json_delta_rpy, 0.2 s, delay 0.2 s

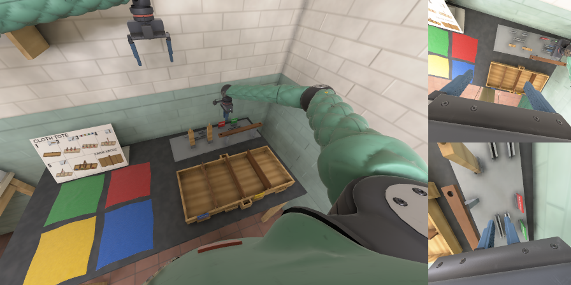R 916 -407 183, 0 0 -100, 100 2 0, 22. L 797 -27 658, 0 0 -100, 0 -100 0, 110. Base. Head -20 48. Camera 143 -31 864, 62 -23 -75, -34 -94 0

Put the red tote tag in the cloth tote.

{"right": {"position": {"x": 22.2, "y": -0.9, "z": -18.6}}, "left": {"position": {"x": 0.2, "y": 0.3, "z": -0.1}}}
